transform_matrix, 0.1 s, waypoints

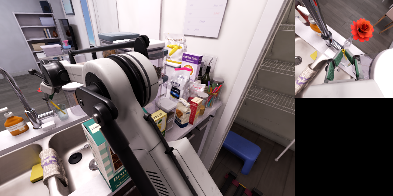R 782 601 168, 35 49 -80, 93 -29 22, 8. Base. Head -12 32. Camera 68 182 556, 83 -18 -53, -21 -98 0
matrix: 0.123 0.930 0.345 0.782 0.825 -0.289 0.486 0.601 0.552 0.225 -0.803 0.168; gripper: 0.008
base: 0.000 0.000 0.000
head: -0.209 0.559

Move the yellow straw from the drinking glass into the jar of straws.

matrix: 0.013 0.880 0.475 0.757 0.747 -0.324 0.581 0.583 0.665 0.347 -0.661 0.266; gripper: 0.006
base: 0.000 0.000 -0.001
head: -0.216 0.565
